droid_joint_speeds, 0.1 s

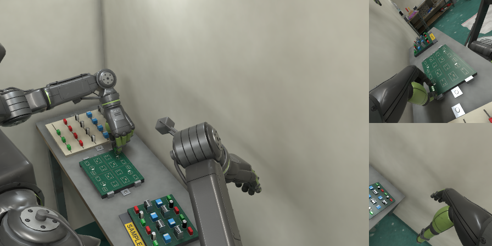R joints 65 67 -38 131 -111 98 -127, 411 -269 309, 0 0 -100, 100 0 0, 96, tips 15 -12 123, 21 106 124, 4 106 125, -13 107 122, -28 104 102. L joints 49 32 -35 55 83 -93 -92, 521 261 33, -1 -1 -100, 15 99 -1, 3, tips 16 -34 125, 16 -59 126, 6 -45 62, -10 -43 56, -22 -42 51. Torso joints 450. Base. Camera -88 -646 940, 57 57 -59, 73 -68 6

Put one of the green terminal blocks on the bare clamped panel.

[0.00, 0.00, 0.00, 0.00, 0.00, 0.00, 0.00, 0.00, 0.000, 0.000, 0.000, 0.000, 0.000, 0.000, 0.000, 0.000, 0.000, 0.000, 0.000, 0.000, 0.000, 0.000, 0.000, 0.14, -0.07, -0.07, -0.18, -0.03, -0.16, 0.07, 1.00, 0.000, 0.000, 0.000, 0.000, 0.000, 0.000, 0.000, 0.000, 0.000, 0.000, 0.000, 0.000, 0.000, 0.000, 0.000, 0.000, 0.000, 0.000, 0.00]
